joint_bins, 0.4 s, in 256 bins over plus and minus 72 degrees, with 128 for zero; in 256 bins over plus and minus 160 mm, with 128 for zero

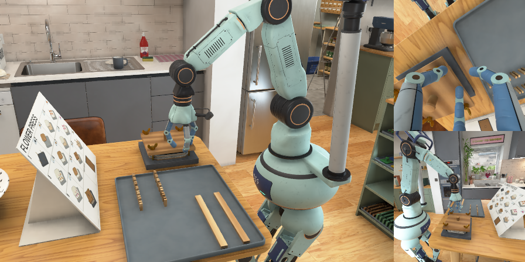R joints -1 7 116 0 50 -31, 391 4 1039, -1 0 -100, 85 52 -1, 47, tips 0 -34 148, 26 15 147, -26 15 147. Torso joints 287. Base. Camera 654 996 1545, -28 -87 -40, -96 29 2

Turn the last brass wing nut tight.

136 128 128 129 128 119 76 128 130 128 128 128 128 128 128 128 128 128 128 128
